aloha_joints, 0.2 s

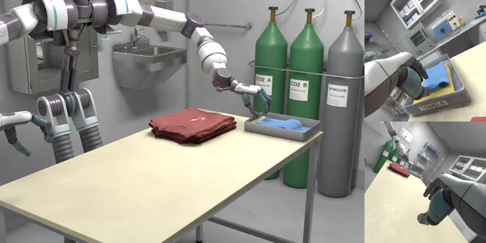R joints 45 77 -42 67 153 -79 -103, 577 -609 183, 18 46 -87, 30 81 50, 60, tips 21 18 153, 30 98 155, 6 98 155. L joints 65 74 -83 102 -10 -46 106, 715 537 80, 45 16 -88, -83 -30 -47, 26, tips 22 -34 153, 30 -82 155, 6 -81 155. Torso joints 530. Base. Camera 2035 -1505 764, -64 71 -29, 74 67 0
[1.142, 1.284, -1.446, 1.772, -0.174, -0.808, 1.845, 0.22, 0.022, -0.034, 0.153, 0.030, -0.082, 0.155, 0.006, -0.081, 0.155, 0.777, 1.347, -0.740, 1.172, 2.672, -1.371, -1.791, 0.50, 0.021, 0.018, 0.153, 0.030, 0.098, 0.155, 0.006, 0.098, 0.155, 0.530, 0.000, 0.000, 0.000]

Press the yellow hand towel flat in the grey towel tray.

[1.154, 1.294, -1.448, 1.782, -0.135, -0.795, 1.811, 0.22, 0.022, -0.035, 0.153, 0.030, -0.082, 0.154, 0.006, -0.081, 0.155, 0.778, 1.346, -0.740, 1.172, 2.672, -1.372, -1.790, 0.50, 0.021, 0.018, 0.153, 0.030, 0.098, 0.155, 0.006, 0.098, 0.154, 0.530, 0.000, 0.000, 0.000]
